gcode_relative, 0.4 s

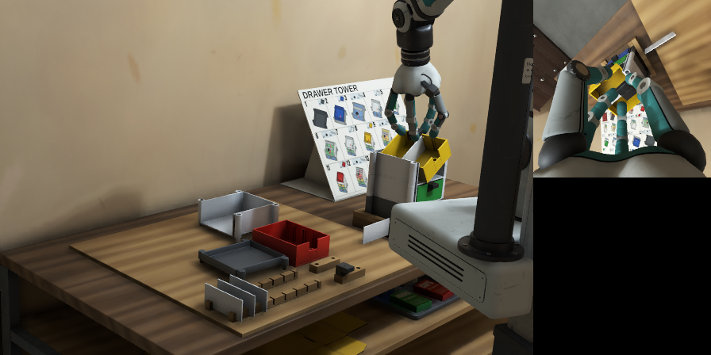R 568 -86 1063, 8 -21 -97, 92 39 -1, 54, tips 0 -37 147, 20 -6 153, 20 28 147, -21 28 147, -15 -2 150. Base. Camera -932 890 1447, 89 -37 -28, -37 -93 5

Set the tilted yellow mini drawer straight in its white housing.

G91 G1 X-33.2 Y66.9 Z-11.0 A3.7 B1.9 C-1.9 S54.6
